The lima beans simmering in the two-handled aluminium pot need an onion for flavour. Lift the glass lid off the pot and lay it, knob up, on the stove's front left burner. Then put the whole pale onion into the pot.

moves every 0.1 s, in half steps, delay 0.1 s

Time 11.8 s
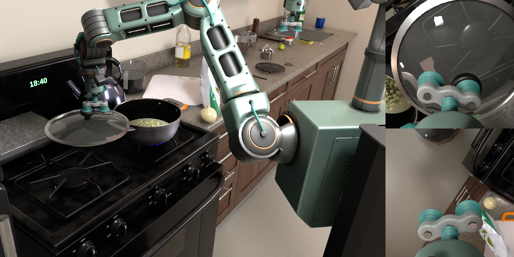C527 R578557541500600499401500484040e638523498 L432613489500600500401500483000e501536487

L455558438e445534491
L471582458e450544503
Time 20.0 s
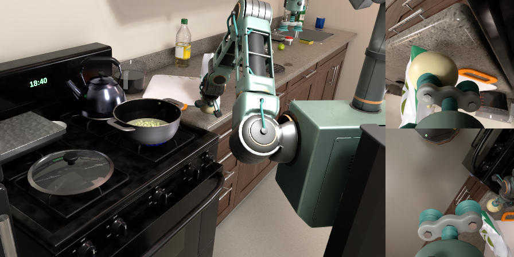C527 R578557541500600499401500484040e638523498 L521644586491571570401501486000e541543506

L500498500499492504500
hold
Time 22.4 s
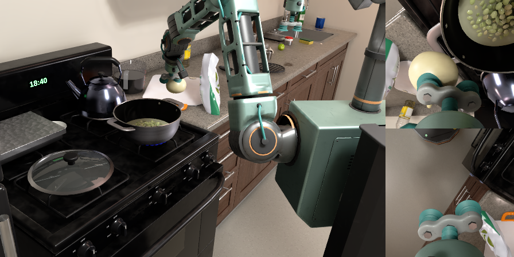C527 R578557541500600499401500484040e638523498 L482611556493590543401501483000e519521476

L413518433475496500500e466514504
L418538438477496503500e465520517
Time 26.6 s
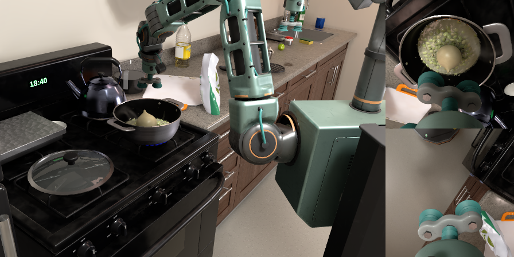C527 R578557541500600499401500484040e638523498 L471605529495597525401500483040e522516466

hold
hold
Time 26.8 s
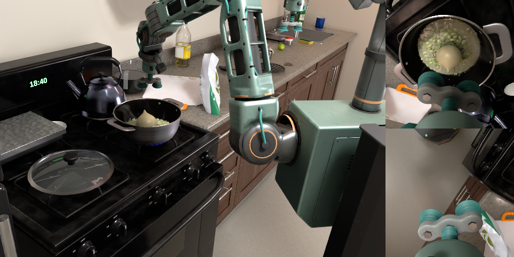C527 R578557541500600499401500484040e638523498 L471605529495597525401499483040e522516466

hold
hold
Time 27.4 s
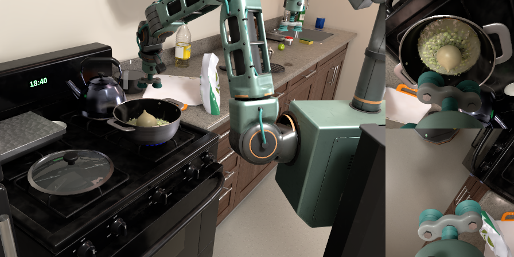C527 R578557541500600499401500484040e638523498 L471605529495597525401500483040e522516466

done
